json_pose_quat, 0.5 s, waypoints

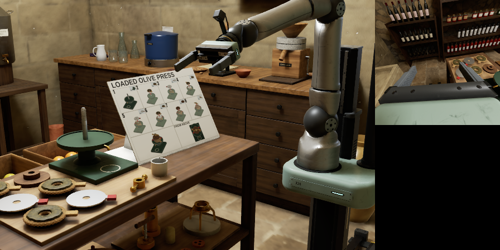R 600 -120 366, 94 -7 -33, -8 -100 -3, 110. Base. Camera 1522 581 548, -75 -60 -28, -62 79 -1
{"arm": {"position": [0.600, -0.120, 0.366], "rotation": [0.012, 0.813, -0.042, 0.580], "gripper": 0.110}, "base": [0.000, 0.000, 0.000]}

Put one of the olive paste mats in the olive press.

{"arm": {"position": [0.581, -0.185, 0.348], "rotation": [0.100, 0.767, -0.312, 0.553]}}
